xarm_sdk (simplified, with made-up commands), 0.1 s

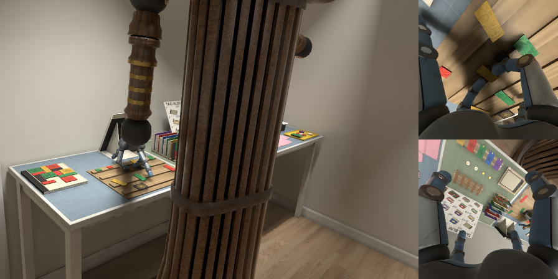R 534 -402 1246, 0 0 -100, 0 100 0, 195, tips 0 -110 179, 109 0 179, 0 109 179, -109 0 179. L 474 116 819, 0 0 -100, 30 -95 0, 29, tips 0 24 163, 144 0 160, 0 -24 163, -146 0 157. Base. Camera -937 681 1470, 77 -56 -29, -56 -82 11
right.set_servo_cartesian([534.4, -402.1, 1246.1, 179.9, -0.1, 180.0])
right.set_gripper_position(850)
right.move_thumb(0.0, -109.6, 178.9)
right.move_index(109.4, 0.0, 179.0)
right.move_middle(0.0, 109.4, 179.0)
right.move_ring(-109.4, 0.0, 179.0)
left.set_servo_cartesian([474.3, 116.5, 819.1, 180.0, 0.1, 17.3])
left.set_gripper_position(125)
left.move_thumb(0.0, 24.4, 163.0)
left.move_index(143.6, 0.0, 159.8)
left.move_middle(-0.2, -23.9, 163.2)
left.move_ring(-146.2, 0.0, 157.2)
base.move(0.0, 0.0, 0.0)

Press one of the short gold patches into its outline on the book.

right.set_servo_cartesian([534.1, -401.7, 1246.4, 180.0, -0.1, 180.0])
left.set_servo_cartesian([474.2, 116.7, 817.3, 179.9, 0.0, 17.3])
left.move_thumb(0.0, 23.9, 163.1)
left.move_index(147.0, 0.0, 156.4)
left.move_middle(-0.2, -23.9, 163.0)
left.move_ring(-147.1, 0.0, 156.7)
base.move(0.1, -0.1, 0.0)
